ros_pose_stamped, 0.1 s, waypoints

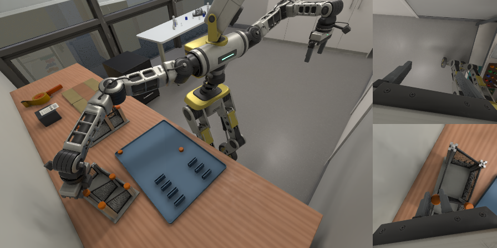R 163 -795 963, -21 -28 -94, -79 61 0, 22. L 300 431 1069, 0 0 -100, 0 -100 0, 110. Base. Camera 676 -583 1551, -63 34 -70, 58 80 -13
right_pose: {position: {x: 0.1634, y: -0.7952, z: 0.9627}, orientation: {x: 0.435, y: -0.883, z: 0.078, w: 0.159}}
right_gripper: {position: 0.0220}
left_pose: {position: {x: 0.3002, y: 0.4308, z: 1.0690}, orientation: {x: -1.000, y: -0.001, z: 0.000, w: 0.000}}
left_gripper: {position: 0.1100}
base: {forward: 0.0000, left: 0.0000, turn_left: 0.000}

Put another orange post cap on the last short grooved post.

right_pose: {position: {x: 0.1639, y: -0.7945, z: 0.9560}, orientation: {x: 0.433, y: -0.884, z: 0.079, w: 0.158}}
right_gripper: {position: 0.0000}
left_pose: {position: {x: 0.2994, y: 0.4307, z: 1.0692}, orientation: {x: -1.000, y: -0.001, z: 0.000, w: 0.000}}
